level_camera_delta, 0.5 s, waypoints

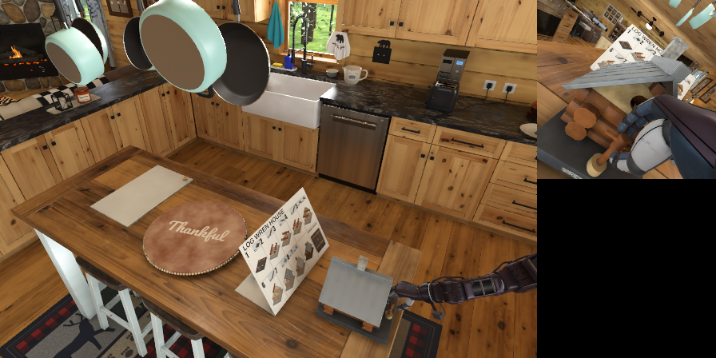R 417 1029 709, -29 95 8, -81 -29 51, 26, tips 12 20 104, 20 58 106, 5 59 106, -8 34 55, -18 33 50. Base. Camera 2043, -1 58 82, 100 1 0

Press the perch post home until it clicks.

R589457457520476522501t500500500i500500500m500500500r500501499l500500500
